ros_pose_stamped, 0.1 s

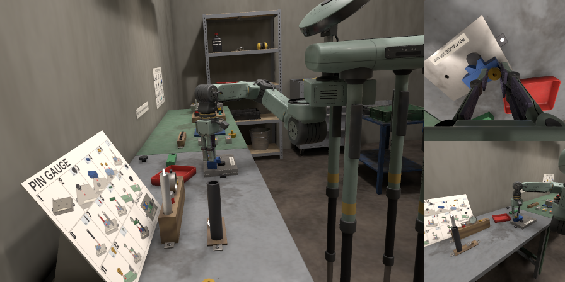R 592 -15 77, 0 0 -100, 37 93 0, 24. Base. Camera 371 1189 446, 17 -95 -25, -99 -16 -7
pose: {position: {x: 0.5918, y: -0.0149, z: 0.0771}, orientation: {x: 0.189, y: 0.982, z: -0.001, w: 0.000}}
gripper: {position: 0.0241}
base: {forward: 0.0000, left: 0.0000, turn_left: 0.000}

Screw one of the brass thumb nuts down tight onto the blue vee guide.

pose: {position: {x: 0.5918, y: -0.0149, z: 0.0771}, orientation: {x: 0.444, y: 0.896, z: -0.001, w: 0.000}}
gripper: {position: 0.0143}
base: {forward: 0.0001, left: 0.0000, turn_left: 0.000}
